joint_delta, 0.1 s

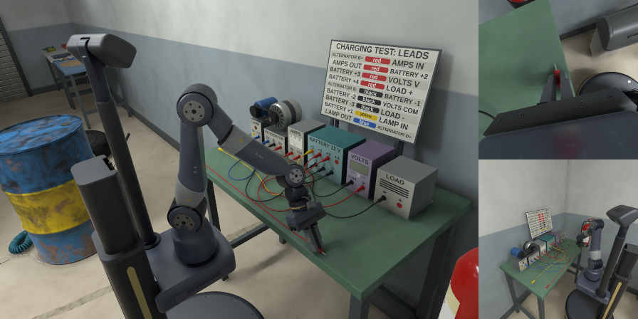R joints 39 19 110 -40 38 81, 317 -320 16, 0 -50 -86, -100 1 0, 11. Torso joints 397. Base. Camera -215 -815 723, 45 75 -48, 82 -56 -10

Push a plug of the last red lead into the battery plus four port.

R503466490538522431489 B500500500
